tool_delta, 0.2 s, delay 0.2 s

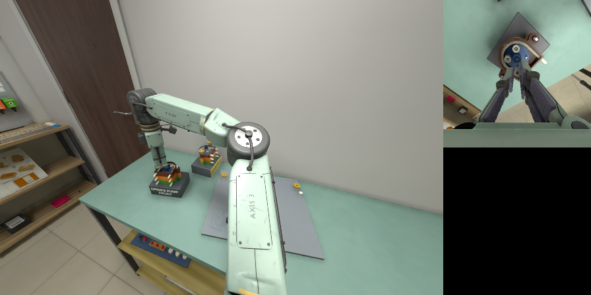R -247 360 482, 0 100 0, 50 0 -86, 11. Base. Camera 1314, 0 52 86, 100 0 0

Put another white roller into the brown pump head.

R501500513500500499497 B500500500
